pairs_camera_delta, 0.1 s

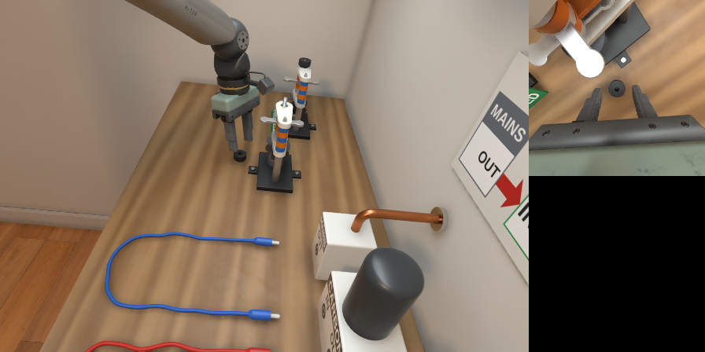R -55 -82 769, 6 83 55, -56 48 -67, 47. Base. Camera 493, 10 -76 -64

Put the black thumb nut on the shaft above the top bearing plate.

position x=-1 y=+4 z=+3 rotation rx=-0.2 ry=-0.1 rz=-0.7 | base forward=+0 left=+0 turn_left=+0.0
